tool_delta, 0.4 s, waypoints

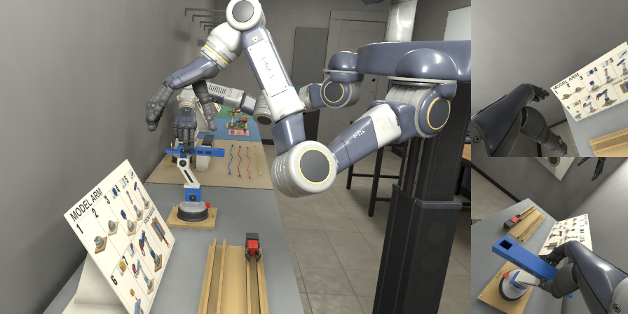R -142 313 1289, 4 100 -1, 1 -1 -100, 26, tips 15 26 124, 23 67 126, 5 67 125, -10 43 56, -22 42 51. L -98 134 749, 0 100 0, 100 0 10, 96, tips 15 12 123, 21 -106 124, 4 -106 125, -13 -107 122, -28 -104 102. Base. Camera 1378, 1 25 97, 100 -5 0

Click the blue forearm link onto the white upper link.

R500500504500499501486t503528491i498485496m500487495r500500500l501500501 L499500500 B500500500
